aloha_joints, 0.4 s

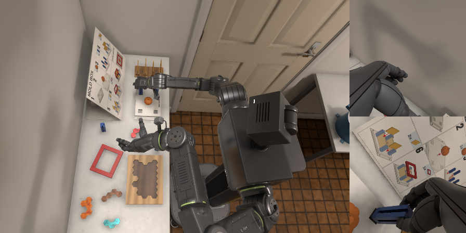R joints -18 36 16 99 14 -52 5, 397 -529 92, -5 -37 -93, 98 -18 2, 16, tips 12 23 105, 20 51 106, 4 52 105, -8 34 48, -18 34 44. L joints 128 20 -97 115 -109 69 -10, 478 -92 568, 36 -78 -52, -77 -56 31, 81, tips 13 10 103, 18 -89 104, 3 -90 105, -11 -90 102, -24 -88 86. Torso joints 918. Base. Camera 487 236 1432, -17 -39 -91, -98 14 13
[2.228, 0.342, -1.694, 2.005, -1.898, 1.202, -0.172, 1.00, 0.013, 0.010, 0.103, 0.018, -0.089, 0.104, 0.003, -0.090, 0.105, -0.011, -0.090, 0.102, -0.024, -0.088, 0.086, -0.320, 0.634, 0.288, 1.727, 0.245, -0.901, 0.081, 0.20, 0.012, 0.023, 0.105, 0.020, 0.051, 0.106, 0.004, 0.052, 0.105, -0.008, 0.034, 0.048, -0.018, 0.034, 0.044, 0.918, 0.000, 0.000, 0.000]

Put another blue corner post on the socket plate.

[2.228, 0.342, -1.694, 2.005, -1.898, 1.202, -0.172, 1.00, 0.013, 0.010, 0.103, 0.018, -0.089, 0.104, 0.003, -0.090, 0.105, -0.011, -0.090, 0.102, -0.024, -0.088, 0.086, -0.319, 0.617, 0.285, 1.714, 0.222, -0.882, 0.089, 0.02, 0.014, 0.046, 0.097, 0.018, 0.037, 0.101, 0.004, 0.042, 0.101, -0.008, 0.034, 0.048, -0.018, 0.034, 0.044, 0.918, 0.000, 0.000, 0.000]
